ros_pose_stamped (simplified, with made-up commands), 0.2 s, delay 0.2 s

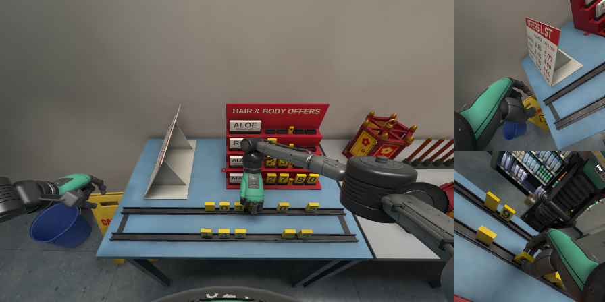R 404 -99 61, 0 -1 -100, -100 1 0, 13, tips 16 33 125, 24 61 126, 6 61 126, -10 40 66, -21 39 60. L 346 378 186, 0 0 -100, -100 0 0, 5, tips 15 -39 124, 21 -82 125, 6 -37 72, -10 -40 66, -22 -39 60. Base. Head 0 46. Camera 82 0 668, 69 0 -72, 0 -100 0
right_pose: {position: {x: 0.4035, y: -0.0987, z: 0.0609}, orientation: {x: 0.702, y: -0.712, z: 0.001, w: 0.002}}
right_gripper: {position: 0.0134}
right_thumb: {thumb_x: 0.0156, thumb_y: 0.0329, thumb_z: 0.1248}
right_index: {index_x: 0.0236, index_y: 0.0613, index_z: 0.1256}
right_middle: {middle_x: 0.0060, middle_y: 0.0614, middle_z: 0.1256}
right_ring: {ring_x: -0.0099, ring_y: 0.0399, ring_z: 0.0659}
right_little: {little_x: -0.0212, little_y: 0.0388, little_z: 0.0596}
left_pose: {position: {x: 0.3460, y: 0.3777, z: 0.1861}, orientation: {x: 0.705, y: -0.709, z: -0.002, w: 0.001}}
left_gripper: {position: 0.0055}
left_thumb: {thumb_x: 0.0149, thumb_y: -0.0386, thumb_z: 0.1244}
left_index: {index_x: 0.0209, index_y: -0.0815, index_z: 0.1255}
left_middle: {middle_x: 0.0056, middle_y: -0.0365, middle_z: 0.0723}
left_ring: {ring_x: -0.0098, ring_y: -0.0403, ring_z: 0.0661}
left_little: {little_x: -0.0216, little_y: -0.0390, little_z: 0.0598}
base: {forward: 0.0000, left: 0.0000, turn_left: 0.000}
head: {pan: 0.000, tilt: 0.799}

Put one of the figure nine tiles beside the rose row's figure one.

right_pose: {position: {x: 0.4043, y: -0.0986, z: 0.0569}, orientation: {x: 0.702, y: -0.712, z: 0.002, w: 0.001}}
right_gripper: {position: 0.0000}
right_thumb: {thumb_x: 0.0164, thumb_y: 0.0473, thumb_z: 0.1196}
right_index: {index_x: 0.0221, index_y: 0.0545, index_z: 0.1233}
right_middle: {middle_x: 0.0061, middle_y: 0.0545, middle_z: 0.1228}
right_ring: {ring_x: -0.0099, ring_y: 0.0406, ring_z: 0.0628}
right_little: {little_x: -0.0214, little_y: 0.0396, little_z: 0.0575}
left_pose: {position: {x: 0.3461, y: 0.3777, z: 0.1861}, orientation: {x: 0.705, y: -0.709, z: -0.002, w: 0.001}}
left_gripper: {position: 0.0049}
left_thumb: {thumb_x: 0.0148, thumb_y: -0.0393, thumb_z: 0.1236}
left_index: {index_x: 0.0212, index_y: -0.0820, index_z: 0.1256}
left_middle: {middle_x: 0.0056, middle_y: -0.0366, middle_z: 0.0723}
left_ring: {ring_x: -0.0099, ring_y: -0.0409, ring_z: 0.0653}
left_little: {little_x: -0.0214, little_y: -0.0390, little_z: 0.0599}
